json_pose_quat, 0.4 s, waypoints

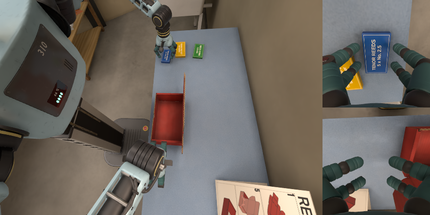R 383 -193 131, 0 0 -100, 2 100 0, 34, tips 19 -25 109, 19 25 110, -19 25 110, -19 -25 109. L 371 393 35, -1 0 -100, -99 13 1, 53, tips 19 35 131, 19 -35 131, -19 -36 131, -19 35 131. Base. Camera 458 -211 682, -13 39 -91, 99 6 -12
{"right": {"position": [0.383, -0.193, 0.131], "rotation": [0.001, 0.010, 1.000, -0.001], "gripper": 0.034, "thumb": [0.019, -0.025, 0.109], "index": [0.019, 0.025, 0.110], "middle": [-0.019, 0.025, 0.110], "ring": [-0.019, -0.025, 0.109]}, "left": {"position": [0.371, 0.393, 0.035], "rotation": [0.003, 0.659, -0.752, -0.002], "gripper": 0.053, "thumb": [0.019, 0.035, 0.131], "index": [0.019, -0.035, 0.131], "middle": [-0.019, -0.036, 0.131], "ring": [-0.019, 0.035, 0.131]}, "base": [0.000, 0.000, 0.000]}

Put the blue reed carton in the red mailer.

{"right": {"position": [0.382, -0.194, 0.131], "gripper": 0.033, "thumb": [0.019, -0.026, 0.108]}, "left": {"position": [0.370, 0.393, 0.015], "rotation": [0.000, 0.656, -0.755, 0.000], "gripper": 0.061, "thumb": [0.019, 0.039, 0.131], "index": [0.019, -0.038, 0.131], "middle": [-0.019, -0.039, 0.131], "ring": [-0.019, 0.039, 0.131]}, "base": [0.001, 0.000, 0.000]}
